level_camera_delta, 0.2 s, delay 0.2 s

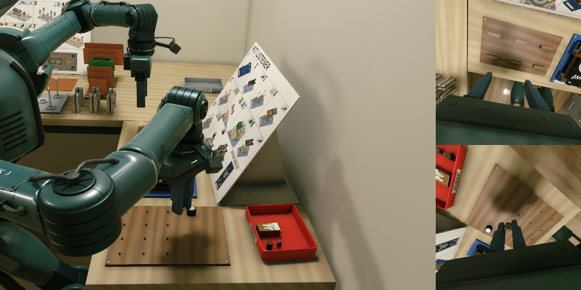R -34 511 727, 0 100 1, -61 1 -79, 15. L -168 453 1123, 0 100 0, 8 0 -100, 68. Base. Camera 584, 3 46 89, 100 -7 0

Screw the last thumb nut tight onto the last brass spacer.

R455480573500406500495 L500500500 B500500500
